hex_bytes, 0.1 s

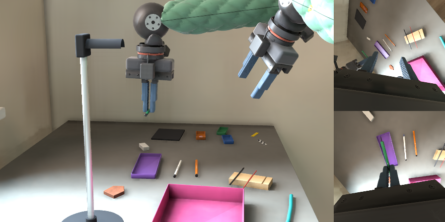R -45 230 1052, -4 100 2, 99 4 -15, 6. L 184 154 950, -37 83 41, 29 52 -80, 60. Camera 394, 0 22 97, 100 0 0

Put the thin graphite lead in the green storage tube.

7ED7DB7F881480F7C6FF080080080080080080074F
